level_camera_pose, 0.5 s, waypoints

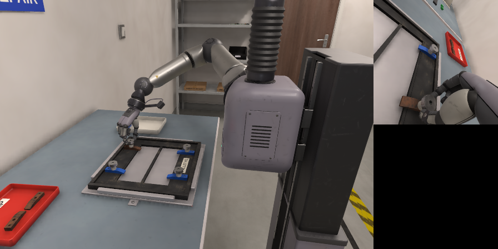R -204 413 817, 0 100 0, -58 0 -81, 13, tips 12 21 104, 12 57 106, 5 37 62, -9 34 55. Base. Camera 458, 0 40 92, 100 0 0
R449603454500600500442500419013t500500500i500500500m500500500r500500500 B500500500

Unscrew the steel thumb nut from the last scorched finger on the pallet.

R449603454500600500487500401000t501514497i502484495m500500497r500500498
